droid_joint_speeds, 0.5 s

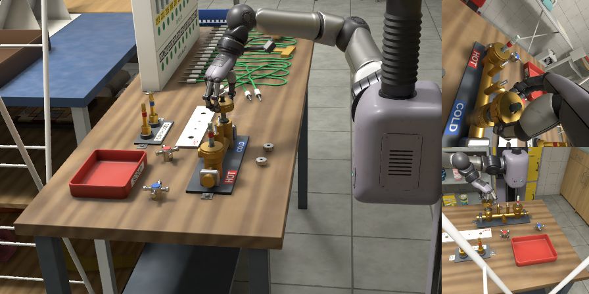R joints 148 79 51 111 -56 -71 -30, 422 -222 921, 0 1 -100, 51 86 1, 46, tips 12 10 105, 21 68 105, 5 70 105, -9 36 47. Torso joints 594. Base. Camera 168 1147 1495, 17 -88 -44, -99 -16 -6

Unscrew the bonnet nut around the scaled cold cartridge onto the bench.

[0.19, -0.27, -0.05, 0.07, -0.29, 0.18, 0.97, 0.61, 0.002, 0.000, -0.002, 0.000, 0.002, -0.001, 0.000, 0.000, 0.000, 0.000, 0.000, 0.000, 0.000, 0.000, 0.000, 0.000]
